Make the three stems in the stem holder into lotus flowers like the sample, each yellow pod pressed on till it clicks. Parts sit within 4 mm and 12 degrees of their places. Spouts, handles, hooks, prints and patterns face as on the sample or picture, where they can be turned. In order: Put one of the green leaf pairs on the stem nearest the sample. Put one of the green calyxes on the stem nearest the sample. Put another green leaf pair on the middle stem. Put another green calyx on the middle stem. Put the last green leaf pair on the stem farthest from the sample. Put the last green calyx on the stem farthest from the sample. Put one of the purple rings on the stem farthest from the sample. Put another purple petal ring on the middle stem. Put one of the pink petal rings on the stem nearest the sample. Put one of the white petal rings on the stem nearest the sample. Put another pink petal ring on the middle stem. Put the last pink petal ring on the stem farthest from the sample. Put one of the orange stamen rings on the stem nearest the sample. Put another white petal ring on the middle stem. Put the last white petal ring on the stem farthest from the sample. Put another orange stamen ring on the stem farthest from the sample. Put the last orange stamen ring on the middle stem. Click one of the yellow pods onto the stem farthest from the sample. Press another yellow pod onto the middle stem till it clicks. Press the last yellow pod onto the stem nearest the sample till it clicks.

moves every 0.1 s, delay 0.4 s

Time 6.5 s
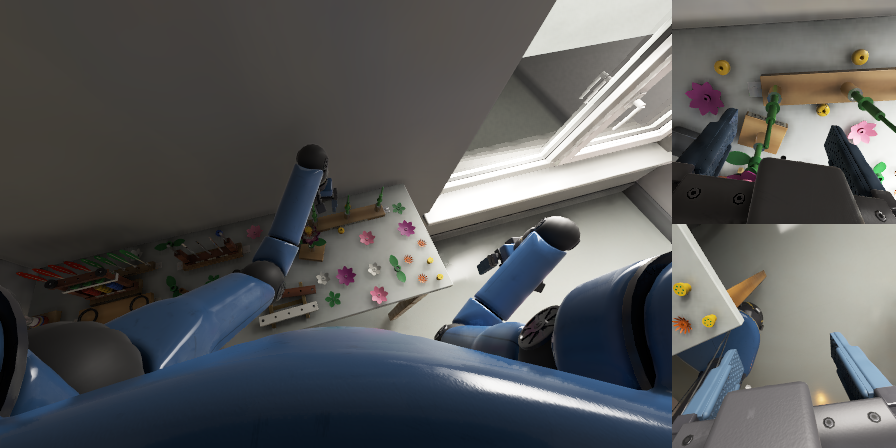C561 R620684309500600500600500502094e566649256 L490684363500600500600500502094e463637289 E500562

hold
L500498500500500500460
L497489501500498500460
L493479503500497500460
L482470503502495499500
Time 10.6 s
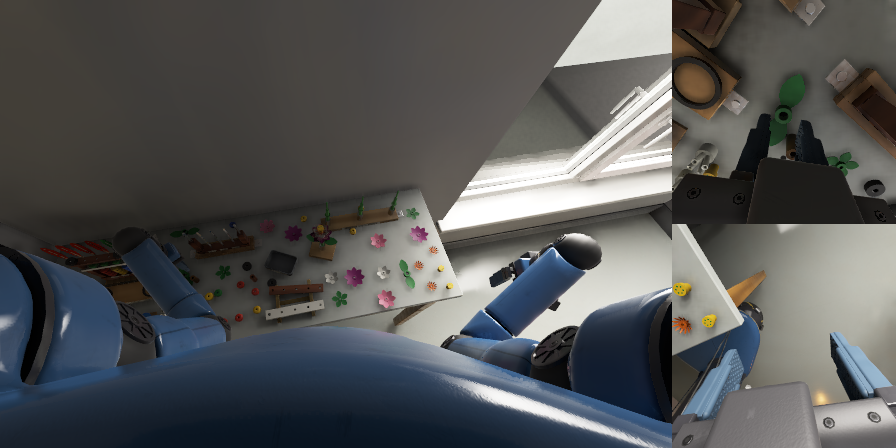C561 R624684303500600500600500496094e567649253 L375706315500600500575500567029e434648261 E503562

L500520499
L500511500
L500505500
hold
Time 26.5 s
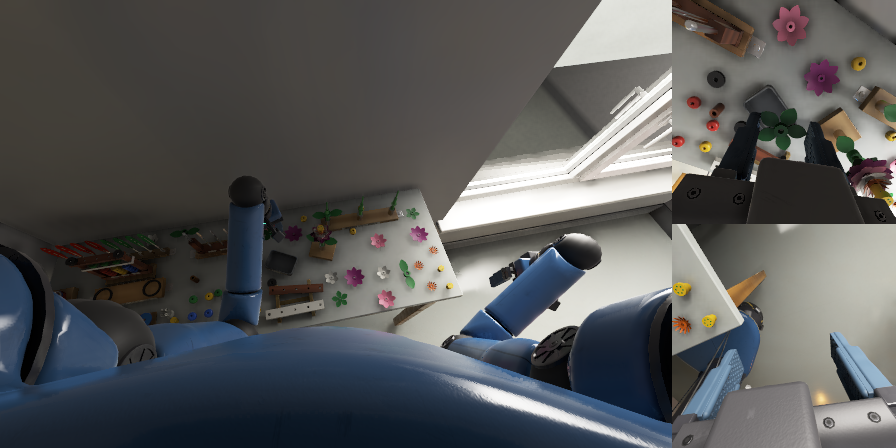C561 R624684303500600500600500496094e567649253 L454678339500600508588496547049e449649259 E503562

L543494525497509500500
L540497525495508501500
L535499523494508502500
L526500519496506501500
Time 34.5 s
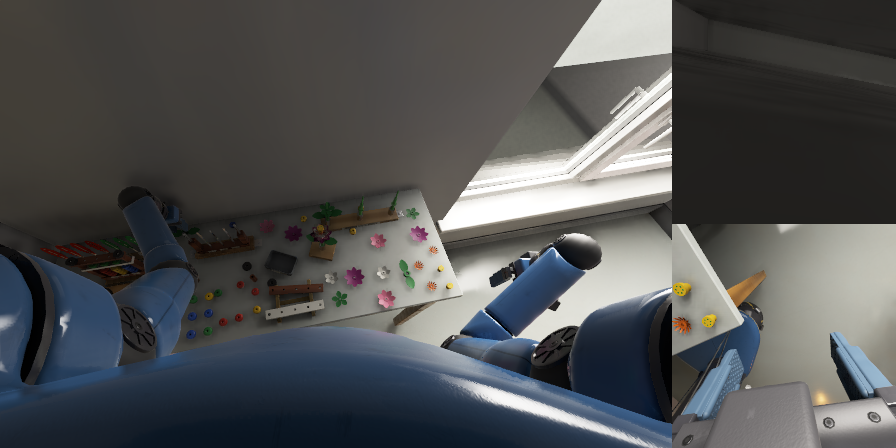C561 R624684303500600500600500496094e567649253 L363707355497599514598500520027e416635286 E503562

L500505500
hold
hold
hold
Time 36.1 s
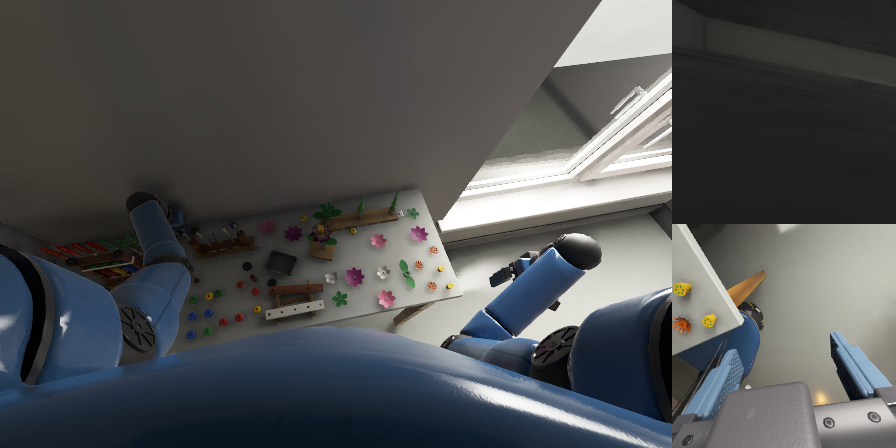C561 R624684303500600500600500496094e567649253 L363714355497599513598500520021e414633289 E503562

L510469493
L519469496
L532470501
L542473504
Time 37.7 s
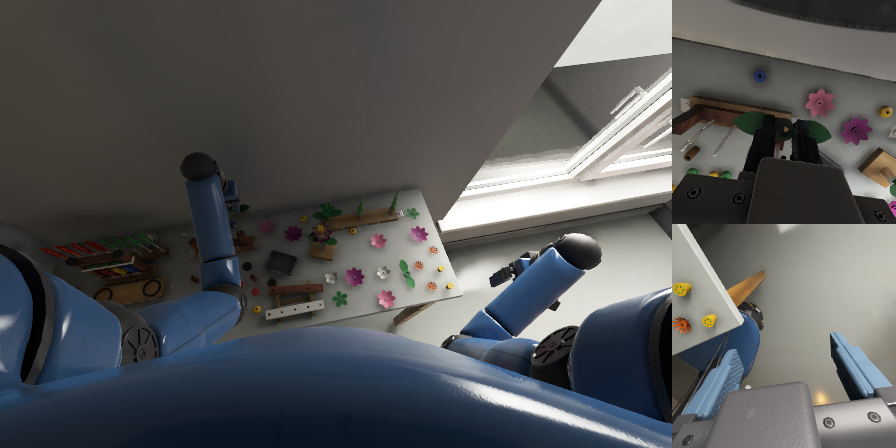C561 R624684303500600500600500496094e567649253 L422677358497599513598501520021e440645277 E503562

L552495506
L552496505
L552496505
L552496505
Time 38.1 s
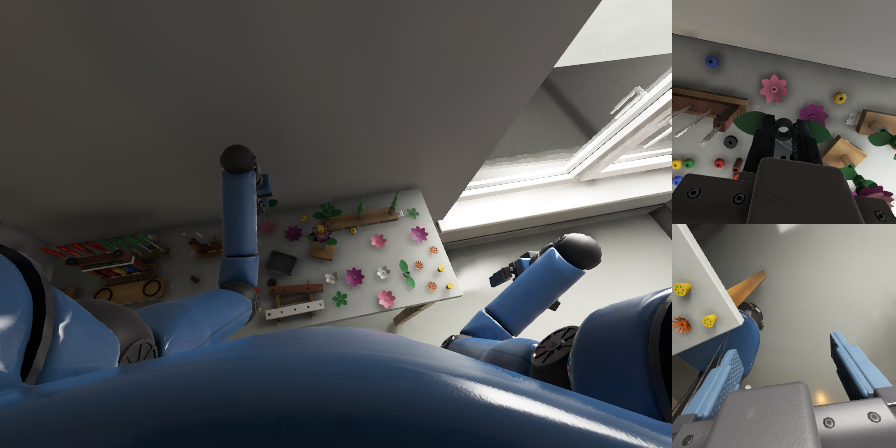C561 R624684303500600500600500496094e567649253 L445674361497599513598500520021e447645278 E503562

L552497505
L552498506
L552499506
L553499506
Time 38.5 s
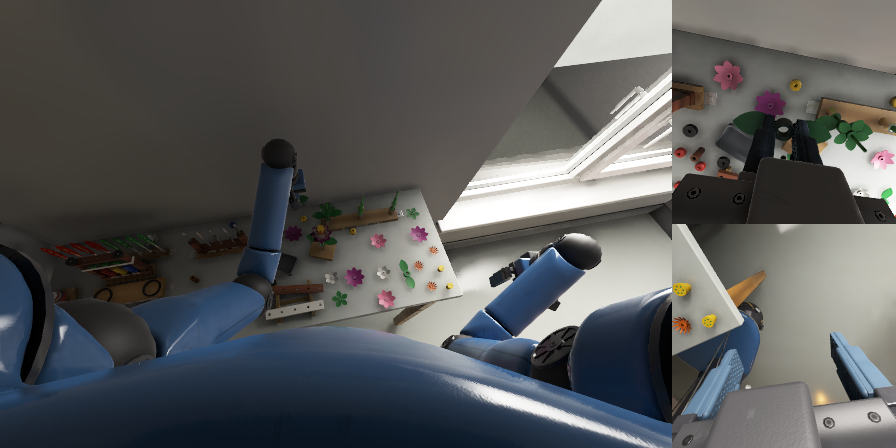C561 R624684303500600500600500496094e567649253 L469672363497599513598500520021e455643282 E503562

L553500505
L551501505
L549501505
L542501504
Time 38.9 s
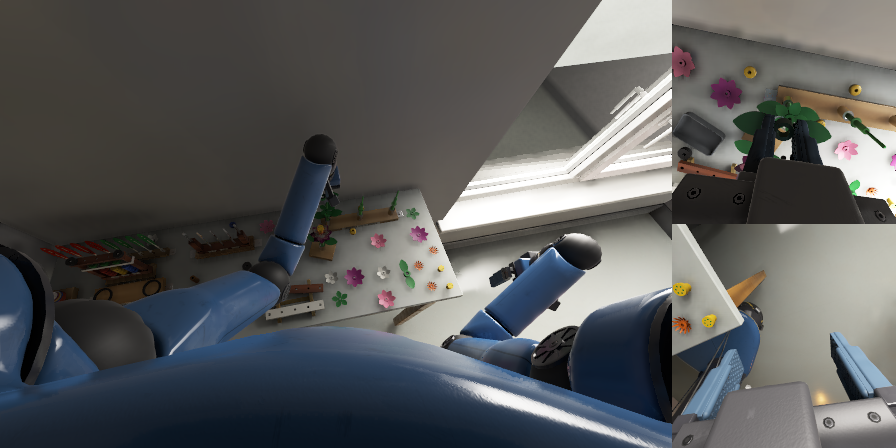C561 R624684303500600500600500496094e567649253 L492672366497599513598500520021e464639288 E503562

L530501503
L518500502
hold
hold
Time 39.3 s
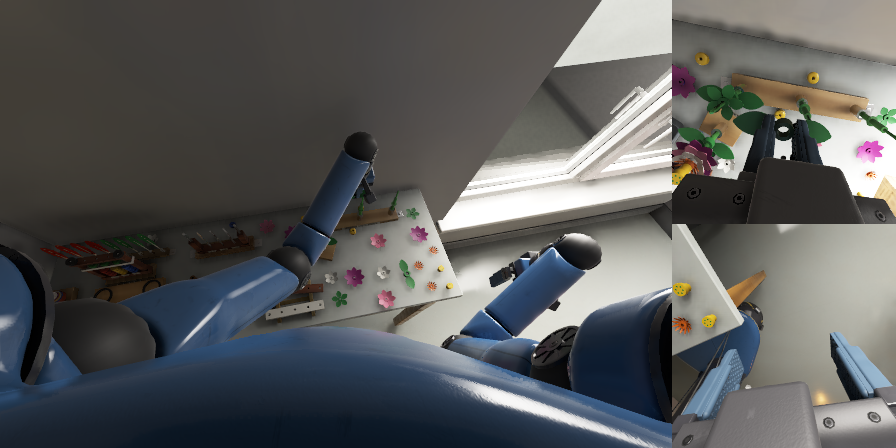C561 R624684303500600500600500496094e567649253 L517672369497599513598500520021e477631295 E503562

L499500500
hold
hold
L500503500
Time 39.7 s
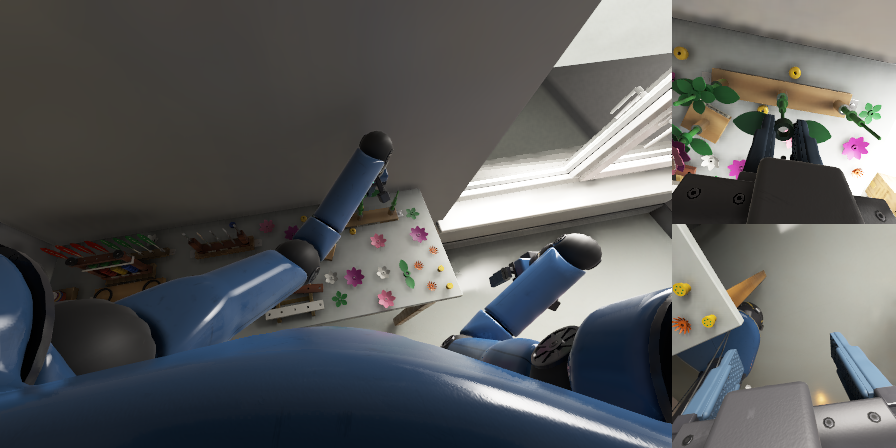C561 R624684303500600500600500496094e567649253 L522672370497599513598500520021e480629296 E503562

L500507500501500501500
L499508500
L500509501
L500517501
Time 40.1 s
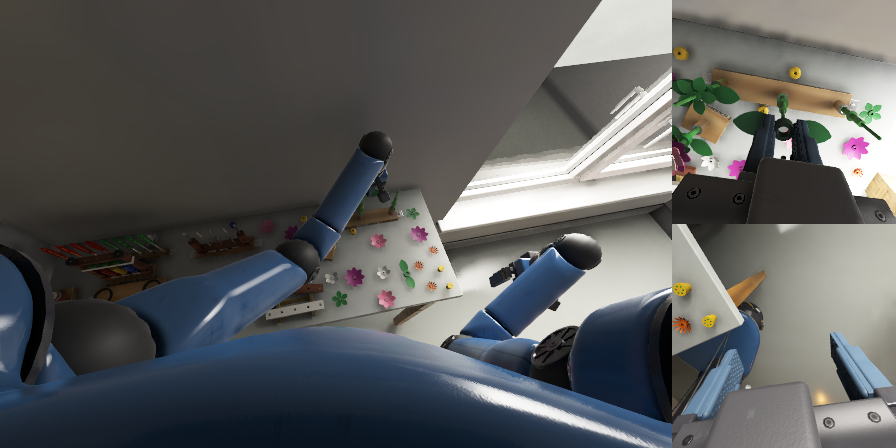C561 R624684303500600500600500496094e567649253 L522673370497599513598500520021e480629296 E503562

L500525500
L499524499
L500519500
L500519500
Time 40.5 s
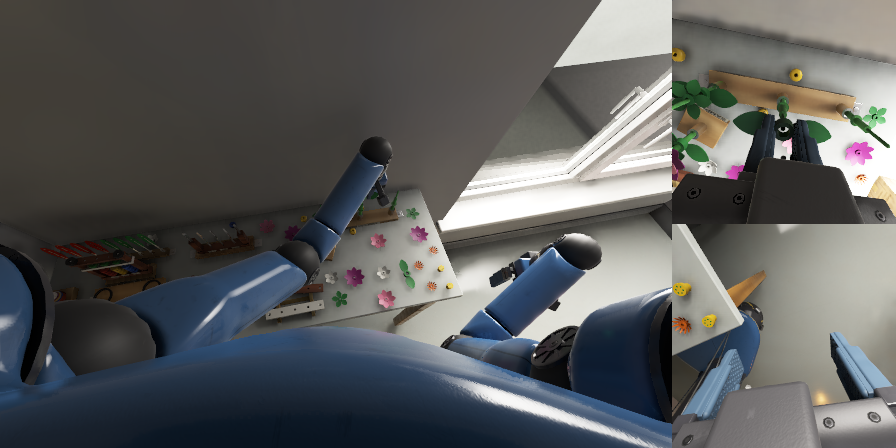C561 R624684303500600500600500496094e567649253 L522677370496599514598501520021e480629296 E503562

L500521500
L500518500
L500511500
hold
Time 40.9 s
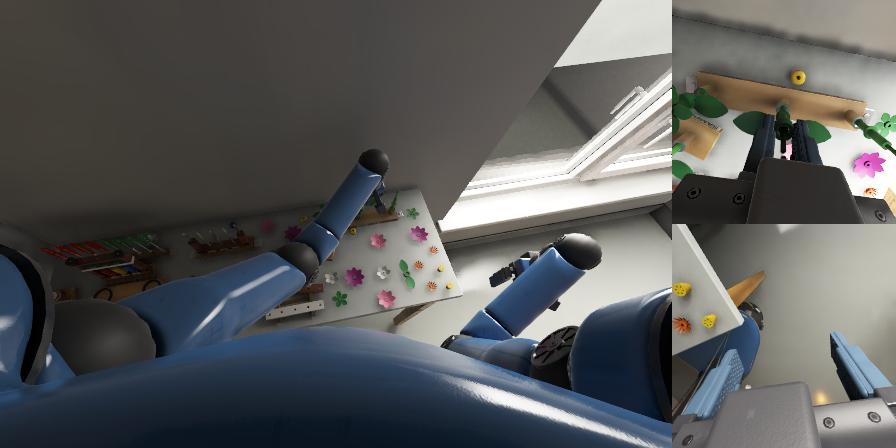C561 R624684303500600500600500496094e567649253 L522688370496599514598501520021e480630295 E503562

L499501499
hold
hold
R500500500500500500463 L500501500500500500540
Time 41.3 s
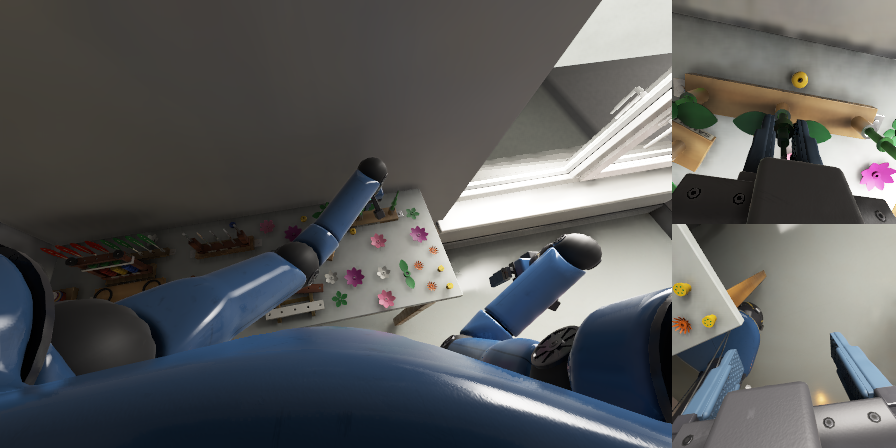C561 R624684303500600500600500496094e567649253 L522694370497599514598501520021e480630295 E503562

L500501500500500500540
L499501500500500500540
L499501500500500500540
L500501500500500500540
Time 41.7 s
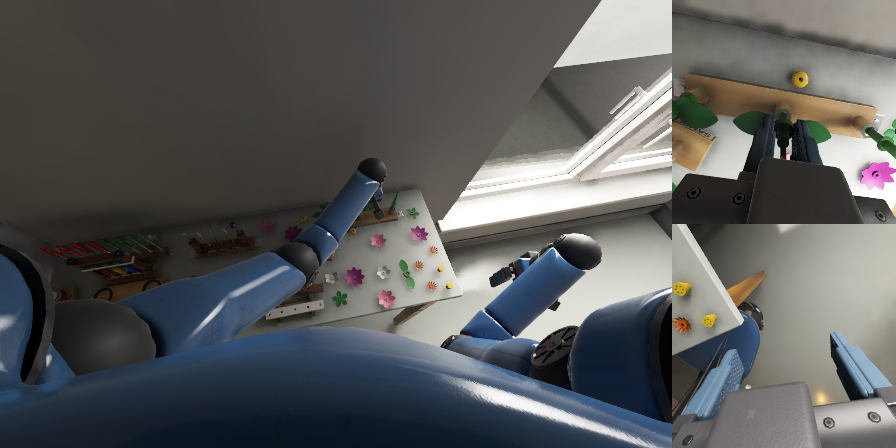C561 R624684303500600500600500496094e567649253 L522694370497599514598500520021e480630295 E503562

L500501500500500500538
hold
hold
hold
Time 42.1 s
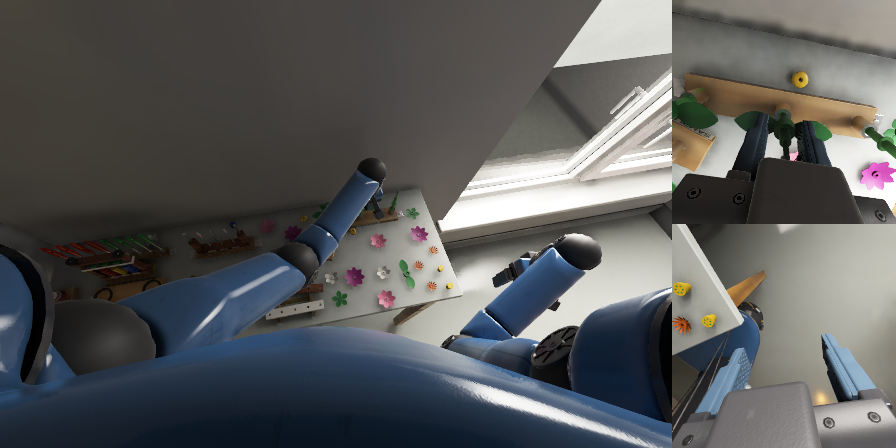C561 R624684303500600500600500496070e567649253 L521694370497599514598500520041e480630295 E503562

hold
R499500502 L500498500
R493502510500502500500 L499488500499500500500
R487505519500505500500 L498476501499499500500
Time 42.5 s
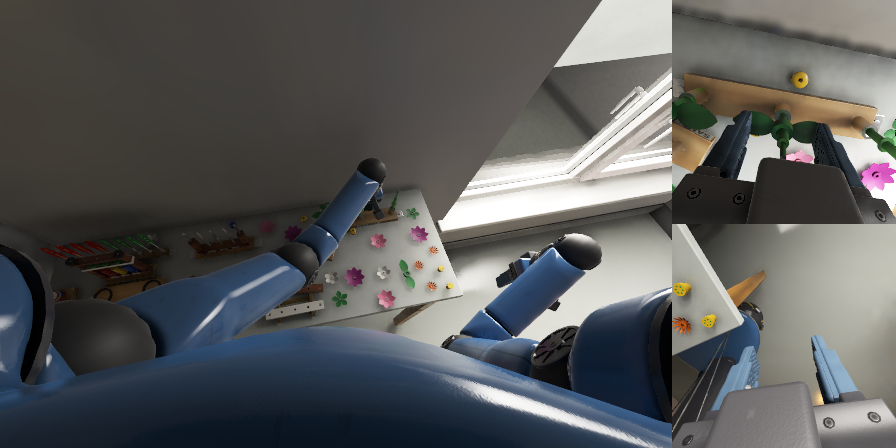C561 R624684303500600500600500496057e567649253 L522694370497599514598500520071e480630295 E503562

R479509530500508500500 L495464504498497500500
R473511539500510500500 L489456505497495499500
R471512543500511500500 L477456506497494499500
R470512544500511500500 L465465505497495499500
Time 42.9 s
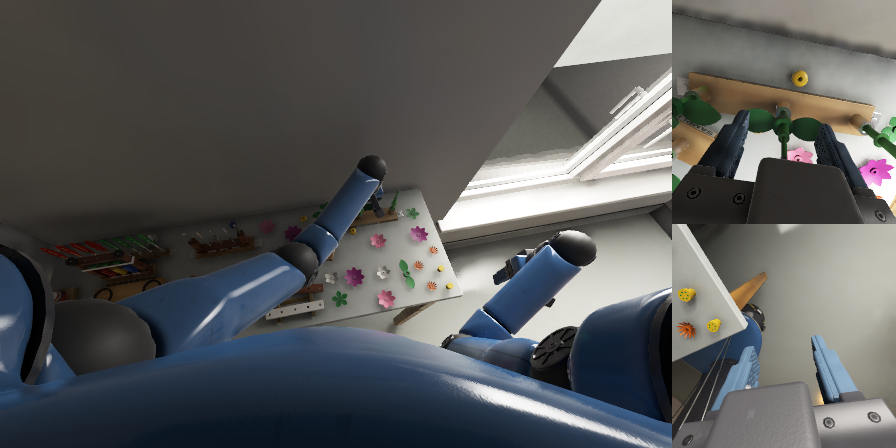C561 R622685306500600500600500494057e566649253 L521690370497599514598500520071e479630295 E503562

R470512543501511500500 L455481502496495499500
R470512543501512500500 L448495499496494500500
R470512544501512500500 L447506495497494500500
R470511544501511500500 L449512491497495499500
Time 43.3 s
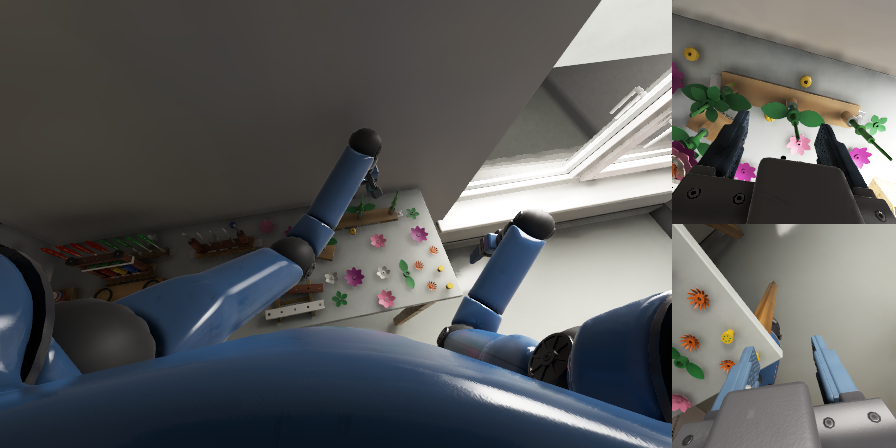C561 R608691326500600499597499477057e566648260 L511670372498600509596499528071e475630298 E503562

R470511544501511501500 L453515487497495499500
R470512544501511501500 L458514484497495499500
R471512544500511500500 L469511485497496500500
R471512544500511500500 L480506488498497500500
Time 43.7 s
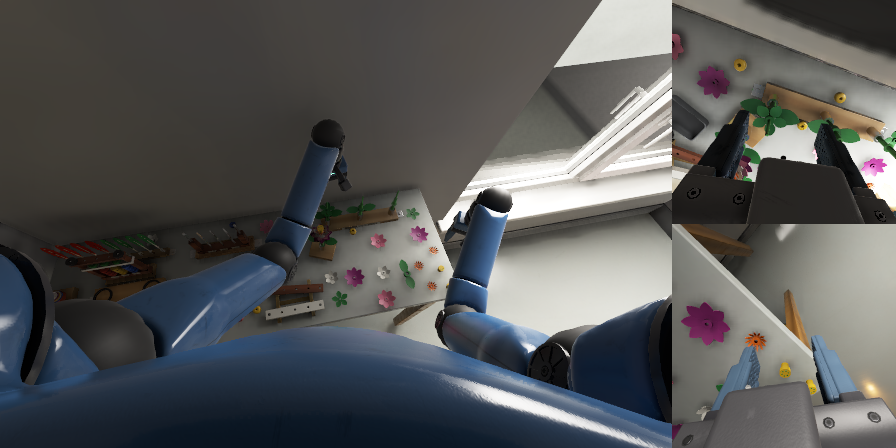C561 R597696343501600500592499462057e566646268 L491671371498600505593500536071e468633296 E503562

R472511542501511500500 L491503494
R474510539501510500500 L498501498
R481508530501507501500
R488505520501505501500
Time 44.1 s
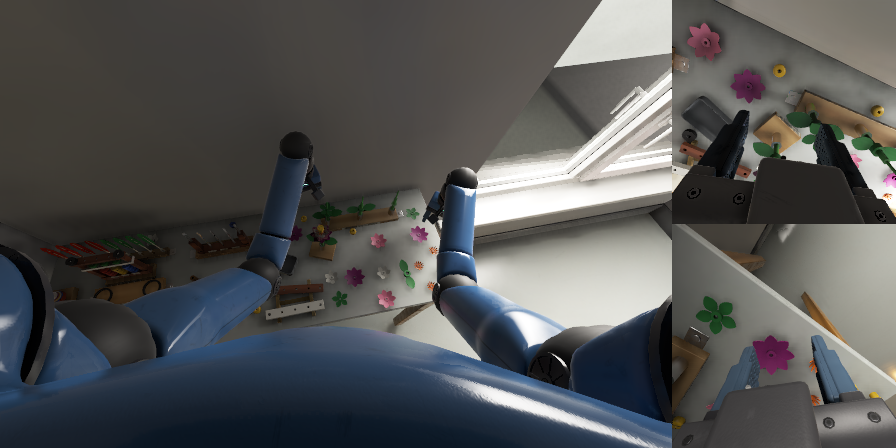C561 R581702365500600499583499445057e565639287 L474676364500600500591500542071e458640289 E503562

R494502510
hold
R500499499
hold
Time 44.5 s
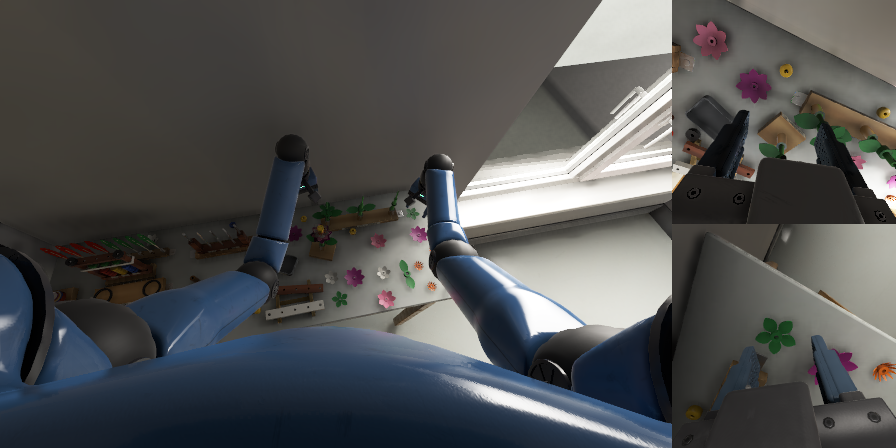C562 R572706378500600500576500435057e563630300 L474677363500600500591500542071e457640288 E503562

R500502500
R500514500
R500525499
R500521499
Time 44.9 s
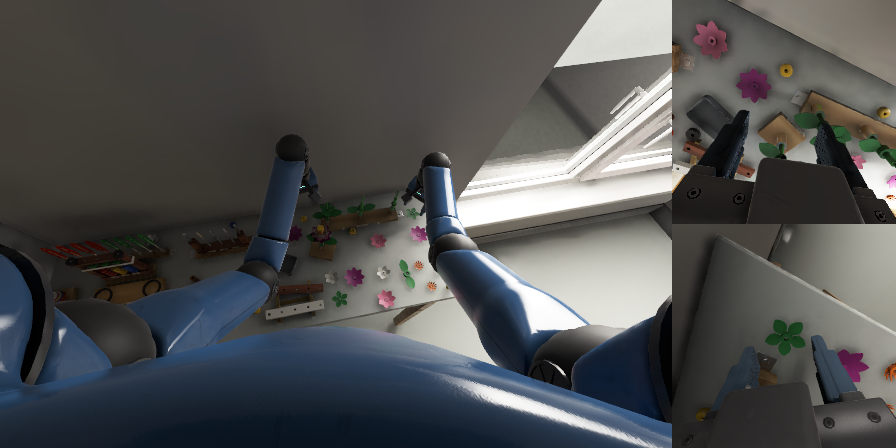C561 R571706379500600500576500435057e563629301 L474677363500600500591500542071e457640288 E503562

R500511500
R500505499
hold
hold
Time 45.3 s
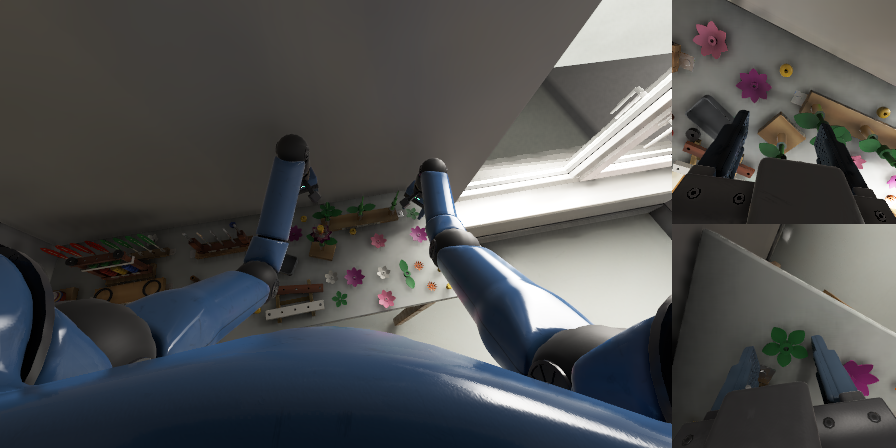C562 R571714378500600500576500435057e563627304 L474677363500600500591500542071e457640288 E503562

R500500500500501500489
hold
R500500500500500500500
hold
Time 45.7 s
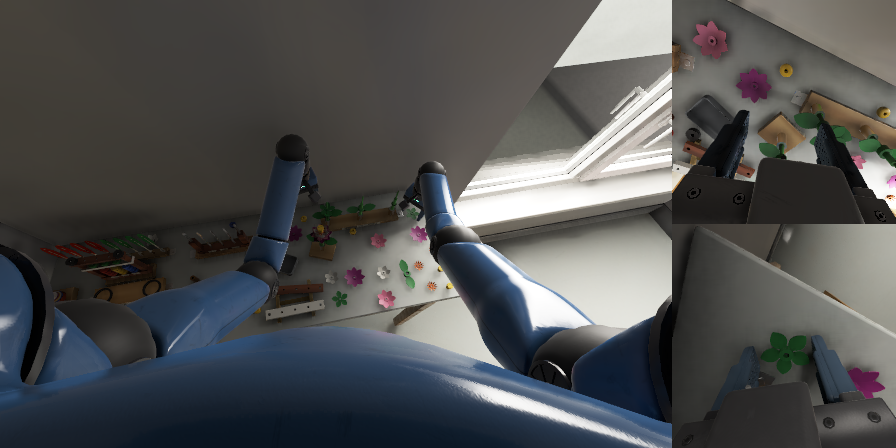C561 R571715378500600500576500435057e563626305 L474677363500600500591500542071e457640288 E503562

hold
hold
R499494500500500500496
R498484501500499500500
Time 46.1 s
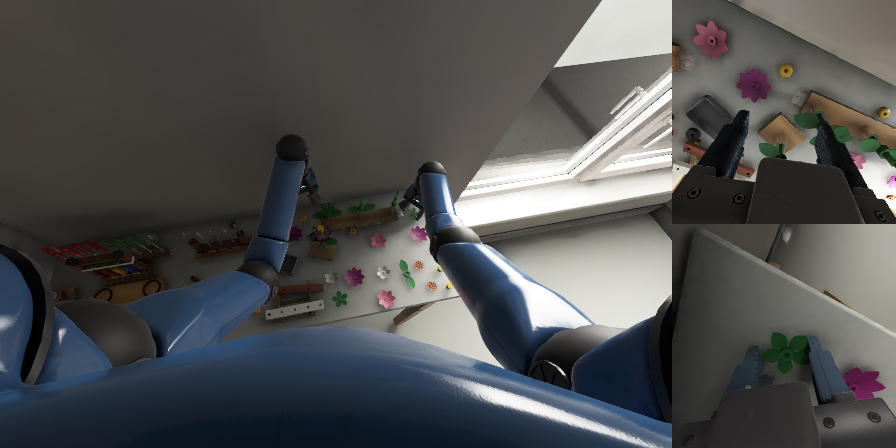C561 R571715378500600500576500434049e563626305 L474677363500600500591500542071e457640288 E503562

R497471501500498500500
R494460501500496500500
R491453501499495500500
R489451502499495500500
R486451502500495500500
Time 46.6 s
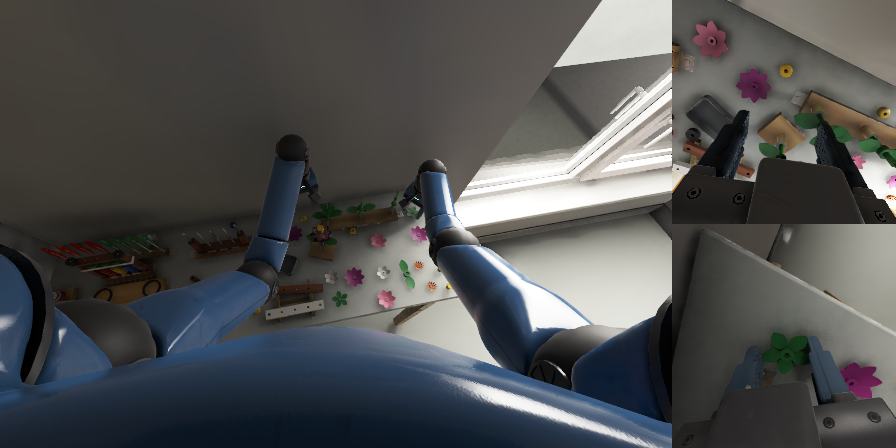C562 R571710378500600500576500435049e562629301 L474677363500600500591500542071e457640288 E503562

R483453503500495500500
R478455503499495500500
R472459502499495500500
R464468500500495500500
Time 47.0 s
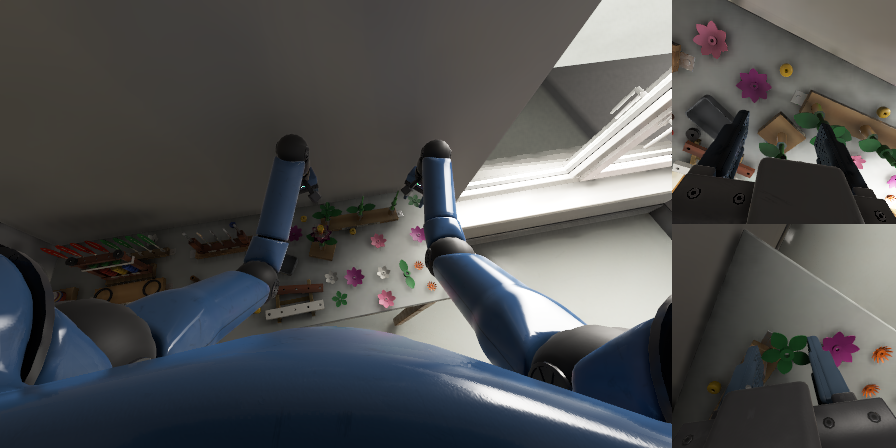C561 R567690379500600500581500441049e560631299 L474677363500600500591500542071e457640288 E503562

R456481499500495500500
R452494495499495500500
R452505492499495500500
R455512488500496501500
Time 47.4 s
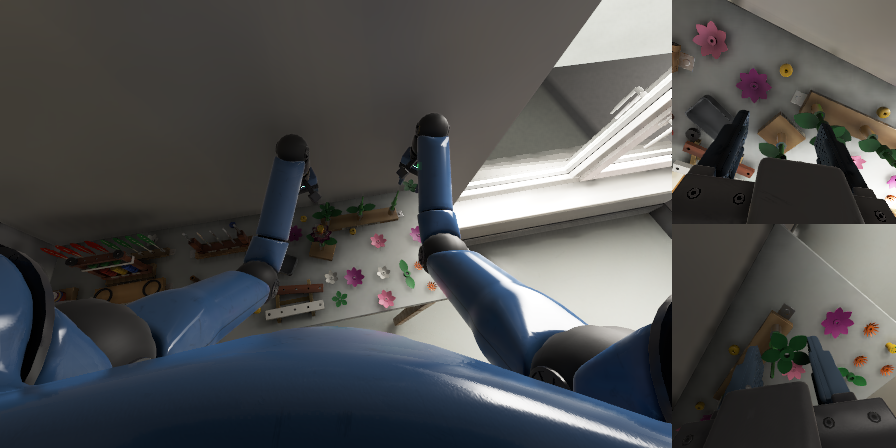C561 R558673380500600500585500447049e557629301 L474677363500600500591500542071e457640288 E503562

R459513484500496501500
R467510484500496500500
R477505486500497500500
R487502491
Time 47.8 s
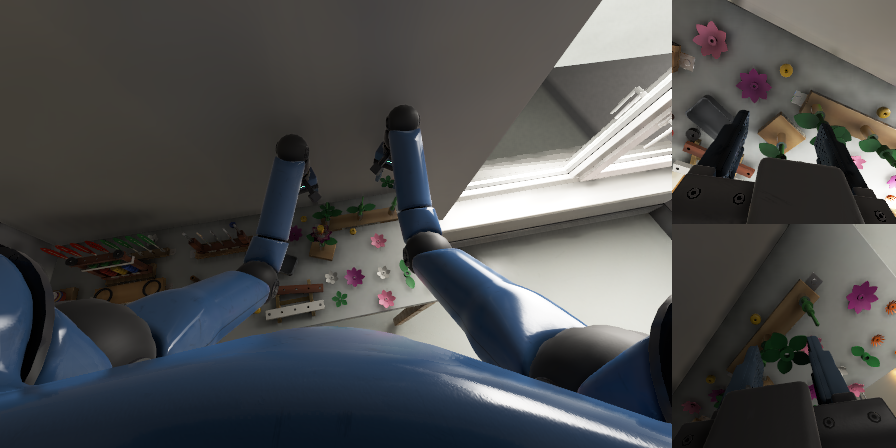C561 R535670377501600500589499454049e546630300 L474677363500600500591500542071e457640288 E503562

hold
hold
hold
R500499500
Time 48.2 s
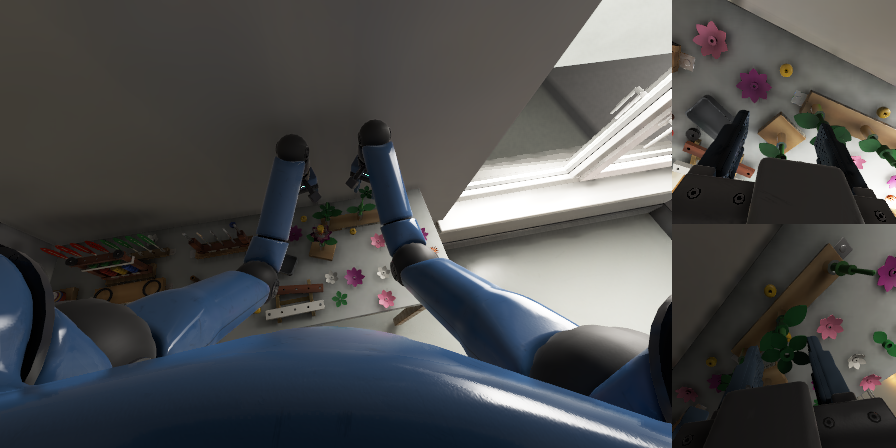C561 R522673371501600500591499458049e542632296 L474677363500600500591500542071e457640288 E503562

hold
hold
hold
R500502499
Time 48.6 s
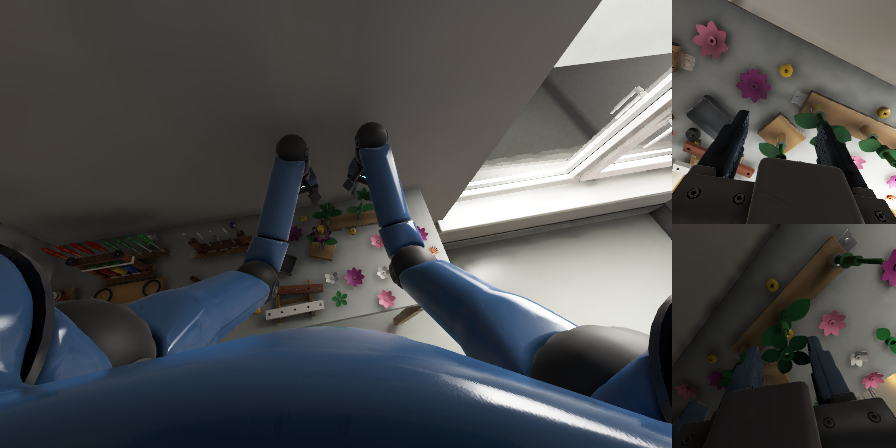C562 R521673370500600500591500458049e542633295 L474677363500600500591500542071e457640288 E503562

R500505499501500501500
R500507500
R500509500500500500500
R500519500
R499528499
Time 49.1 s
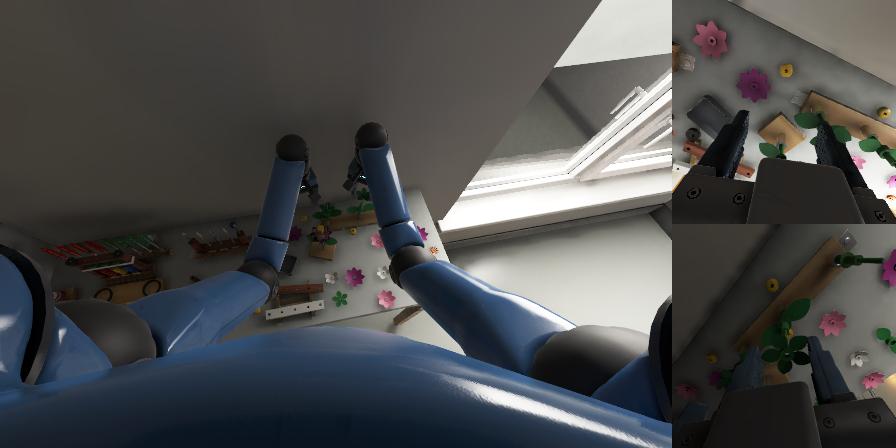C561 R521674370500600500591500458049e542633295 L474677363500600500591500542071e457640288 E503562

R500523500
R500514500
hold
R500501499
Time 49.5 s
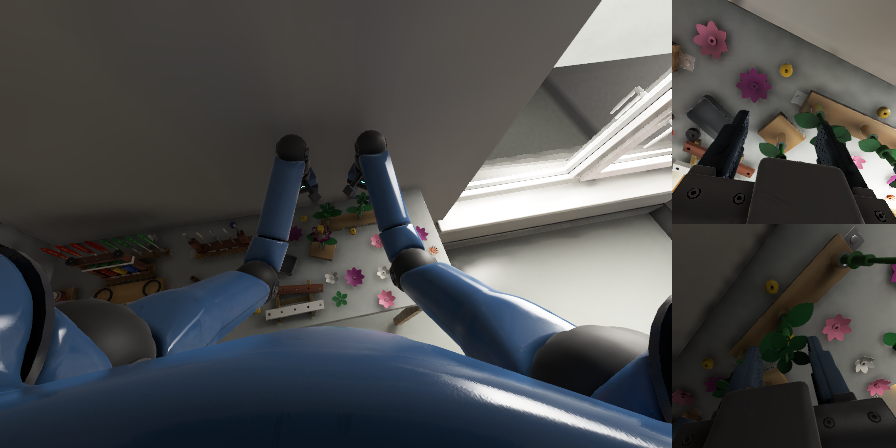C561 R521683370500600500591500458049e542634294 L474677363500600500591500542071e457640288 E503562

hold
hold
R500500500500500500510
R500500500500500500507
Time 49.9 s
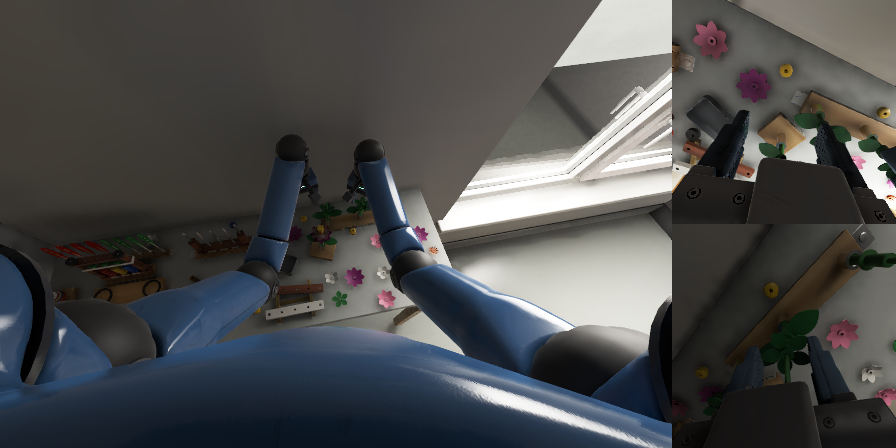C562 R521686370500600500591500458049e542634293 L474677363500600500591500542071e457640288 E503562

hold
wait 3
R500498499
R500491495
R500484487
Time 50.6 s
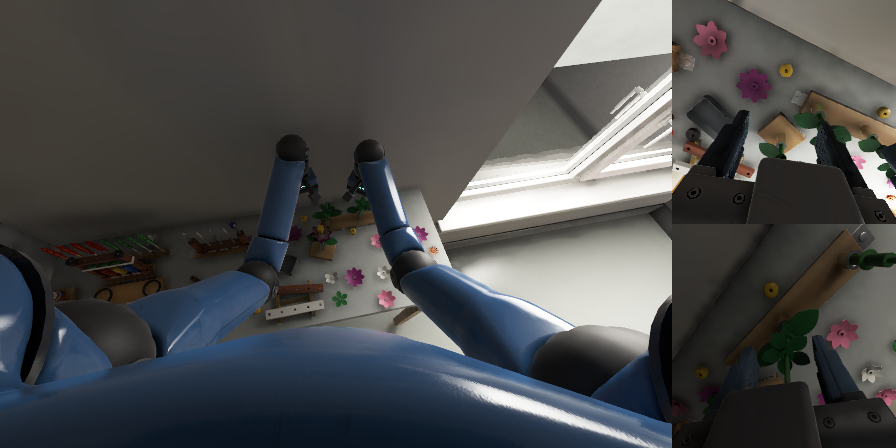C561 R521687370500600500591500458056e542634293 L474677363500600500591500542071e457640288 E503562

R502485472
R505492457500501500500
R510503451500502500500
R514513451
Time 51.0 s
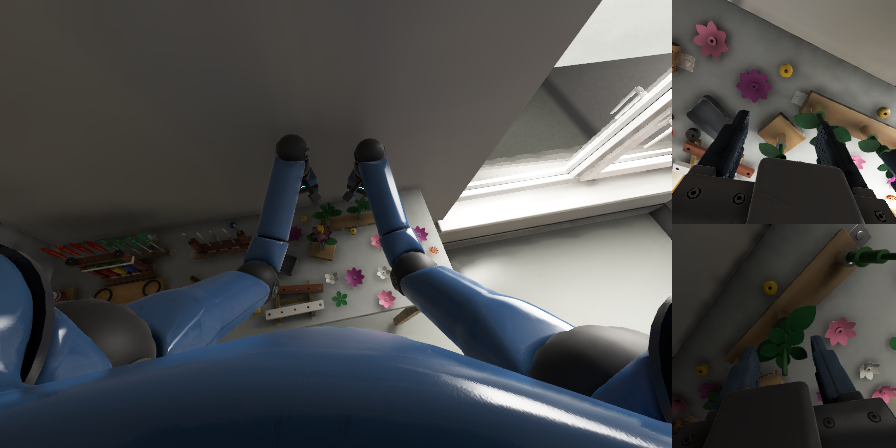C562 R521684368500600500591500458056e542635292 L474677363500600500591500542071e457640288 E503562

R519520454499501500500
R522523458499502500500
R525525461
R529526464500501500500
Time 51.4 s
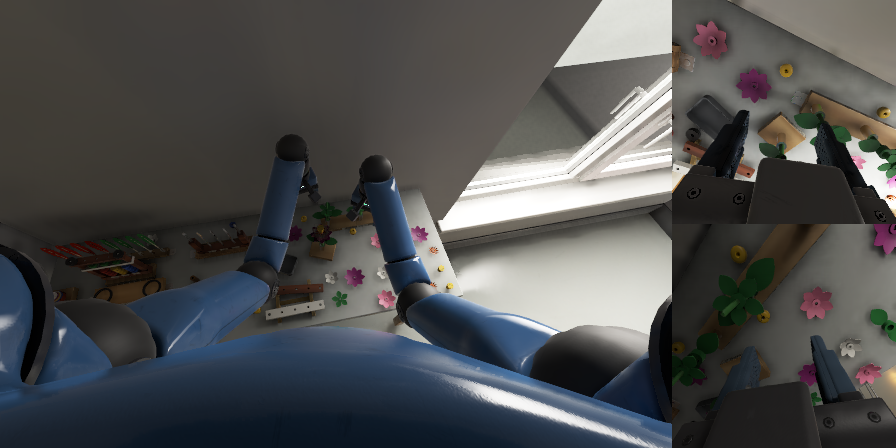C561 R524683350500600501590501457056e546643278 L474677363500600500591500542071e457640288 E503562

R533525468500501500500
R536524472500502499500
R539522478
R539518483500501500500
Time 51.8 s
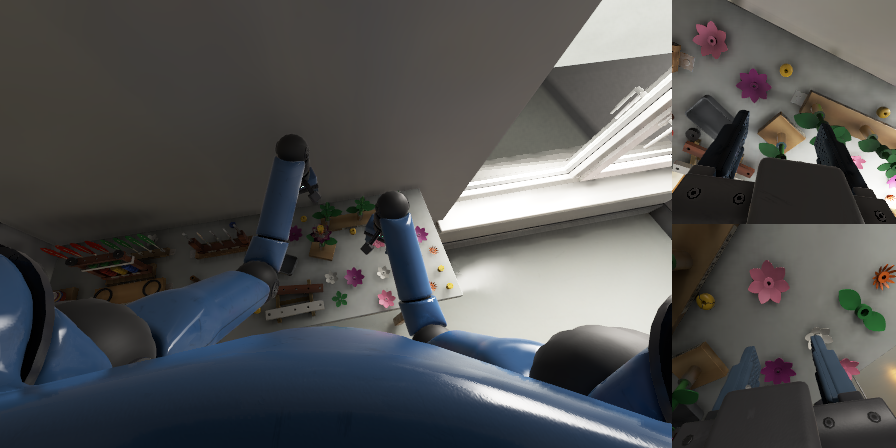C562 R537695330499600501589501455056e554650253 L474677363500600500591500542071e457640288 E503562

R531512490
R522507495
R512503498
hold
